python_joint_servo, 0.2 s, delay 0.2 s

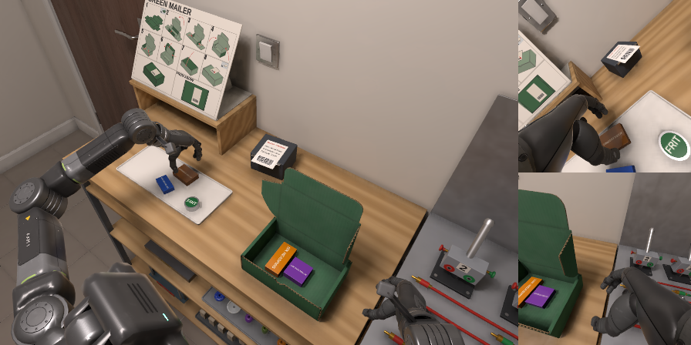R joints 133 68 -102 108 97 -56 55, 553 -235 941, -1 50 -87, 100 -4 -4, 52, tips 15 13 124, 24 81 125, 6 80 125, -10 40 66, -21 39 60. L joints 107 68 -71 88 80 -75 15, 600 417 911, 0 0 -100, -100 8 0, 66, tips 15 -6 125, 24 -87 126, 6 -88 126, -9 -40 66, -21 -39 59. Torso joints 125. Base. Camera 142 -248 1686, 53 44 -73, 63 -77 0
right.servo_j([2.327, 1.186, -1.786, 1.890, 1.701, -0.979, 0.963])
right.gripper.move(0.052)
right.move_thumb(0.015, 0.013, 0.124)
right.move_index(0.024, 0.081, 0.125)
right.move_middle(0.006, 0.080, 0.125)
right.move_ring(-0.010, 0.040, 0.066)
right.move_little(-0.021, 0.039, 0.060)
left.servo_j([1.871, 1.186, -1.241, 1.538, 1.403, -1.312, 0.268])
left.gripper.move(0.066)
left.move_thumb(0.015, -0.006, 0.125)
left.move_index(0.024, -0.087, 0.126)
left.move_middle(0.006, -0.088, 0.126)
left.move_ring(-0.009, -0.040, 0.066)
left.move_little(-0.021, -0.039, 0.059)
torso.move(0.125)
base.move(0.000, 0.000, 0.000)

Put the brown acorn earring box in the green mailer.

right.gripper.move(0.053)
right.move_middle(0.007, 0.080, 0.125)
right.move_ring(-0.010, 0.041, 0.066)
right.move_little(-0.021, 0.039, 0.059)
left.servo_j([1.789, 1.210, -1.244, 1.487, 1.406, -1.215, 0.195])
left.move_ring(-0.010, -0.040, 0.065)
